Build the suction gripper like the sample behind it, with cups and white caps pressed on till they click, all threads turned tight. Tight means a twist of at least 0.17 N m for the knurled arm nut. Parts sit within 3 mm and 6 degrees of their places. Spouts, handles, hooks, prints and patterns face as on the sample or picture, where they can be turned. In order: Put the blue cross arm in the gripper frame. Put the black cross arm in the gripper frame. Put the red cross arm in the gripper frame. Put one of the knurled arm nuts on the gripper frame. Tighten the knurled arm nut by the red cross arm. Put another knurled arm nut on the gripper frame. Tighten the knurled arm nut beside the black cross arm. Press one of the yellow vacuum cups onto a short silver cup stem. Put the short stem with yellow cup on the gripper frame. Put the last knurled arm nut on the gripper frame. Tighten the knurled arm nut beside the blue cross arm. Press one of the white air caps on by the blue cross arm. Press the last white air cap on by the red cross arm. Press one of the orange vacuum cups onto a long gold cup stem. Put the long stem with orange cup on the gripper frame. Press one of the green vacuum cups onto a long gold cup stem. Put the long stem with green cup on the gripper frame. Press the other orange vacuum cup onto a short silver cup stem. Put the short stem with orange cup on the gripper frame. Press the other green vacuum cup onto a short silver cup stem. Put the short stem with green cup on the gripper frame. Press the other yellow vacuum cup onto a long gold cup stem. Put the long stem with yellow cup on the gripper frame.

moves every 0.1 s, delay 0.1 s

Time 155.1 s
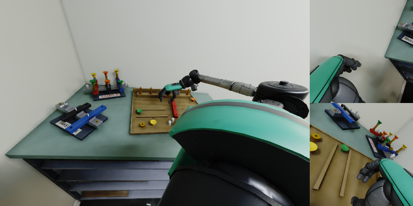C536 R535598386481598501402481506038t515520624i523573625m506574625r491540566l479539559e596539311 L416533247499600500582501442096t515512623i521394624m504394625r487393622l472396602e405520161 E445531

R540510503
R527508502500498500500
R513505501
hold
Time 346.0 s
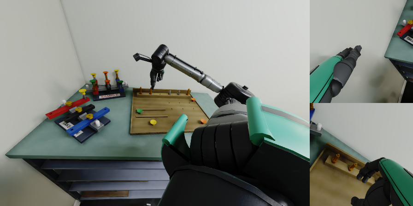C536 R512576393499600500506500600039t515520624i524573626m507574625r490540566l478539559e583554325 L416533248499600499582500443029t555396574i527357597m504346602r482355597l460379588e405520162 E445531

R554512515500508499500e514522481
R553512516500508500500 Ll500498497
R553513516501508500500
R554514515501508499500
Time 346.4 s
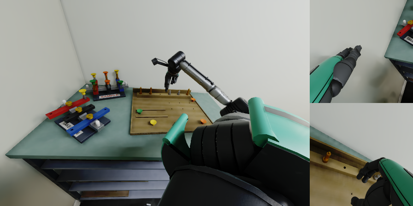C536 R535581400499600499517501598039t515520624i524573626m507574625r490540566l478539559e588562317 L416533248499600499582500443029t555396574i527357597m504346602r482355597l461379588e405520162 E445531

R554513515500508499500e507513486
R553514515500508500500
R553515515500508500500
R553516515501508499500
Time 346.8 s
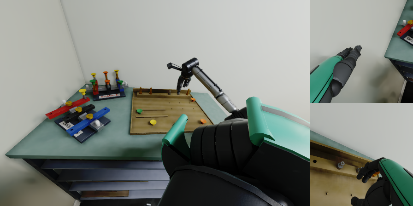C536 R558587406499600499529501596039t515520624i524573626m507574625r490540566l478539559e591566311 L416533248499600499582500443029t555396574i527357597m504346602r482355597l461379588e405520162 E445531

R553517515501508499500
R552519515500508500500e500504498
R549520514500508500500
R538519511501507499500
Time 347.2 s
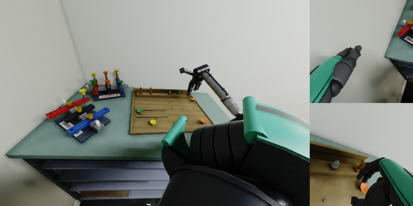C536 R580595412499600499539501592039t515520624i524573626m507574625r490540566l478539559e592567310 L416533248499600500582501443029t555396574i527357597m504346602r482355597l461379588e405520162 E445531

R526516508501505499500
R512509504
R503503501
hold
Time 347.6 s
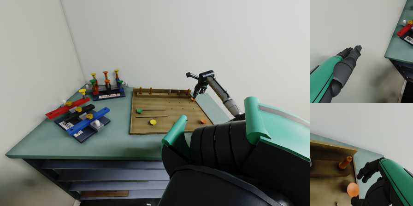C536 R590600415500600500545500589039t515520624i524573626m507574625r490540566l478539559e592567310 L416533248499600499582500443029t555396574i527357597m504346602r482355597l461379588e405520162 E445531

hold
hold
hold
R499506500502500500500
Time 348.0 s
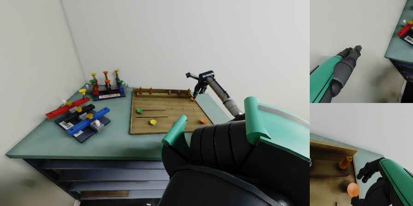C536 R589601415500600500545500589039t515520624i524573626m507574625r490540566l478539559e592567310 L416533248499600499582500443029t555396574i527357597m504346602r482355597l461379588e405520162 E445531

R498512499503500500500
R498514499
R500512500
R500508500
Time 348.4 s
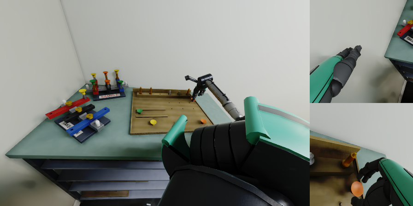C536 R589606415500600503545498589039t515520624i524573626m507574625r490540566l478539559e592569308 L416533248499600499582500443029t555396574i527357597m504346602r482355597l461379588e405520162 E445531

Ll500501501
Ll499498497
hold
Rt500503500i500497500m500498500
Rt500508500i500491500m500492500
Rt500512500i500487500m500489500
